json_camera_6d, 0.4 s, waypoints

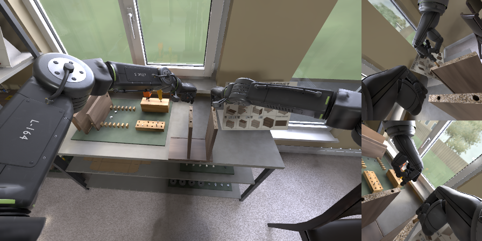R 139 -69 662, -6 53 85, -29 -82 49, 0, tips 18 37 68, 15 39 104, 5 36 63, -8 34 56, -19 33 50. L 48 -83 688, 18 59 79, -84 51 -19, 0, tips 18 -37 68, 15 -40 104, 5 -36 63, -8 -34 55, -19 -32 50. Base. Head 4 47. Camera 1509, 0 -68 -73
{"right": {"position": [0.139, -0.069, 0.662], "rotation": [-0.954, 0.218, -0.208, -0.295, -0.820, 0.491], "gripper": 0.000, "thumb": [0.018, 0.037, 0.068], "index": [0.015, 0.039, 0.104], "middle": [0.005, 0.036, 0.063], "ring": [-0.008, 0.034, 0.056], "little": [-0.019, 0.033, 0.050]}, "left": {"position": [0.048, -0.083, 0.688], "rotation": [0.512, 0.628, -0.586, -0.840, 0.507, -0.191], "gripper": 0.000, "thumb": [0.018, -0.037, 0.068], "index": [0.015, -0.040, 0.104], "middle": [0.005, -0.036, 0.063], "ring": [-0.008, -0.034, 0.055], "little": [-0.019, -0.032, 0.050]}, "base": [0.000, 0.000, 0.000], "head": [0.070, 0.820]}

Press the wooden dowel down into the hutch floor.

{"right": {"position": [0.153, -0.079, 0.669], "rotation": [-0.961, 0.207, -0.184, -0.272, -0.828, 0.490], "gripper": 0.000, "thumb": [0.018, 0.037, 0.068], "index": [0.014, 0.040, 0.105], "middle": [0.005, 0.036, 0.062], "ring": [-0.008, 0.034, 0.055], "little": [-0.019, 0.033, 0.050]}, "left": {"position": [0.047, -0.083, 0.688], "rotation": [0.512, 0.629, -0.585, -0.841, 0.507, -0.190], "gripper": 0.000, "thumb": [0.018, -0.037, 0.067], "index": [0.015, -0.040, 0.105], "middle": [0.005, -0.036, 0.063], "ring": [-0.008, -0.034, 0.055], "little": [-0.019, -0.032, 0.050]}, "base": [0.000, 0.000, 0.000], "head": [0.069, 0.819]}
